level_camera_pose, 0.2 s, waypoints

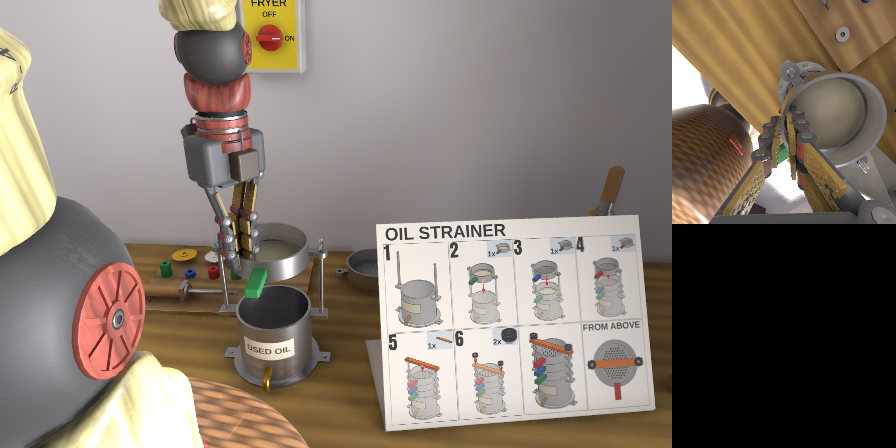R -140 308 521, 0 100 0, 65 0 76, 7. Camera 1301, 0 44 90, 100 0 0
R465577380500600500565500576007

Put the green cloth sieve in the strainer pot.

R465581380501600500565500576000
